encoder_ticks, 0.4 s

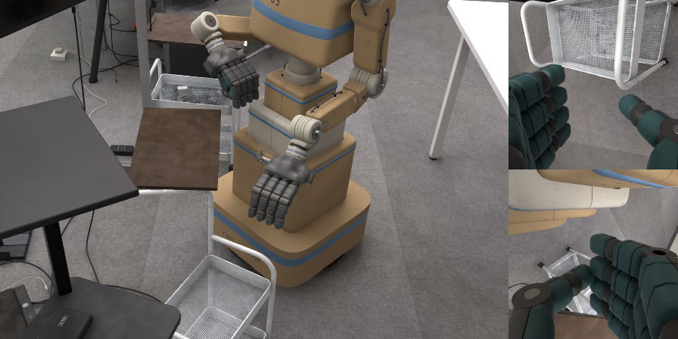R joints -27 -5 135 46 -109 -87, 203 -71 676, -1 72 -69, -2 69 72, 0, tips 0 -12 179, 43 7 183, 14 7 183, -14 7 183, -43 7 183. L joints -17 -3 110 -10 -50 14, 432 303 548, 63 18 -76, -72 -22 -65, 65, tips 0 47 180, 43 -44 184, 14 -44 184, -14 -44 184, -43 -44 184. Torso joints 380. Camera 1429 1185 1737, -57 -55 -61, -72 69 5
1745,1991,3586,2572,809,1061,0,0,-12,179,43,7,183,14,7,183,-14,7,183,-43,7,183,1853,2015,3303,1931,1482,2203,65,0,47,180,43,-44,184,14,-44,184,-14,-44,184,-43,-44,184,380

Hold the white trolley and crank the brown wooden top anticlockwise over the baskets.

1747,1990,3605,2574,808,1064,1,0,-12,179,43,6,183,14,6,183,-14,6,183,-43,6,183,1856,2015,3320,1933,1478,2203,66,0,48,180,43,-45,184,14,-45,184,-14,-45,184,-43,-45,184,338
